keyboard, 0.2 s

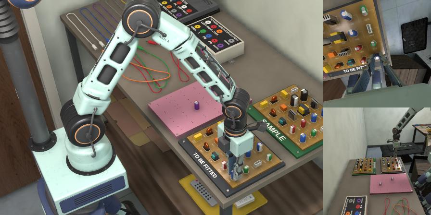R 126 1277 1064, 0 100 0, 52 0 -85, 17. Camera 1312, -5 68 73, 100 7 0

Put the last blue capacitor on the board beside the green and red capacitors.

> f2 x6
